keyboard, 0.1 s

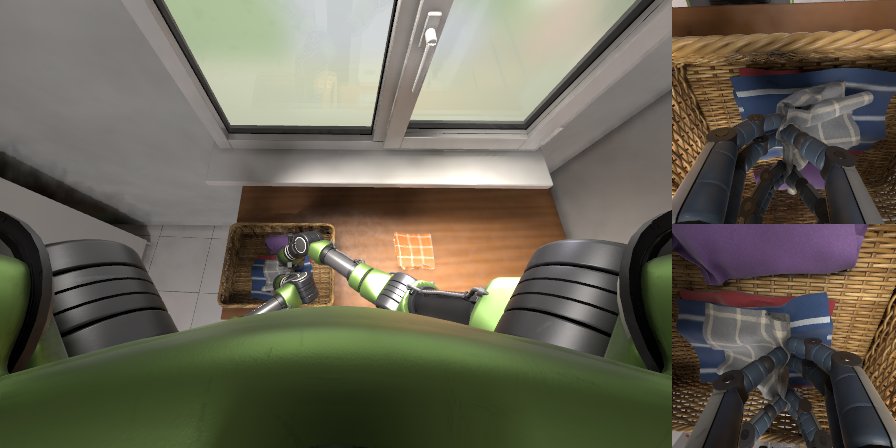R -170 980 207, -7 100 -7, 99 8 12, 0, tips 0 -5 145, 12 11 145, -12 8 147. L -168 980 131, -2 99 12, -99 -4 14, 0, tips 0 4 144, 12 -9 144, -12 -6 147. Base. Head 0 69. Camera 1071, 0 93 36, 100 0 0

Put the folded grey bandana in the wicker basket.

R> d4 f2 j1 L> d4 f3
